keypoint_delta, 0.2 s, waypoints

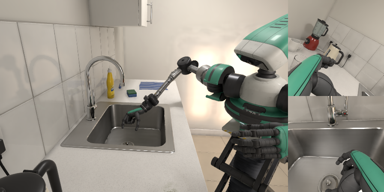R -82 545 949, -19 77 -61, -96 -1 28, 46, tips 15 5 124, 16 89 125, 7 43 73, -10 40 64, -22 39 57. L 269 260 435, -80 25 55, 59 20 78, 96, tips 15 12 123, 21 -106 124, 4 -106 125, -13 -107 122, -28 -104 102. Camera 654, 0 34 94, 100 -1 0

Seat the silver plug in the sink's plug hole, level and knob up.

R517463528492494490486494501t500500500i500500500m500500501r500500502l501500501 L500500500
